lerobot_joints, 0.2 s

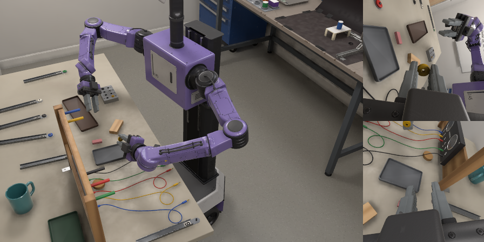R joints 103 65 73 126 -64 -28 -53, 479 -58 176, 33 80 -50, 83 0 56, 28. L joints 71 74 96 105 0 -67 -16, 468 169 148, 0 -97 -23, -50 -21 84, 21. Torso joints 679. Base. Camera 962 1199 1169, -47 -61 -64, -79 62 0
{"right_j1.pos": 103.0, "right_j2.pos": 65.1, "right_j3.pos": 73.4, "right_j4.pos": 125.6, "right_j5.pos": -63.8, "right_j6.pos": -27.6, "right_j7.pos": -53.1, "right_grip.pos": 30, "left_j1.pos": 70.8, "left_j2.pos": 74.3, "left_j3.pos": 96.2, "left_j4.pos": 105.4, "left_j5.pos": 0.5, "left_j6.pos": -66.9, "left_j7.pos": -15.5, "left_grip.pos": 22, "t1.pos": 679.2, "forward.pos": 0.0, "left.pos": 0.0, "turn_left.pos": 0.0}

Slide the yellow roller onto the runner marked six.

{"right_j1.pos": 100.9, "right_j2.pos": 70.7, "right_j3.pos": 75.6, "right_j4.pos": 125.2, "right_j5.pos": -54.7, "right_j6.pos": -31.9, "right_j7.pos": -62.6, "right_grip.pos": 30, "left_j1.pos": 77.2, "left_j2.pos": 80.9, "left_j3.pos": 93.7, "left_j4.pos": 103.1, "left_j5.pos": -7.6, "left_j6.pos": -78.7, "left_j7.pos": -2.4, "left_grip.pos": 14, "t1.pos": 679.2, "forward.pos": 0.0, "left.pos": 0.0, "turn_left.pos": 0.0}
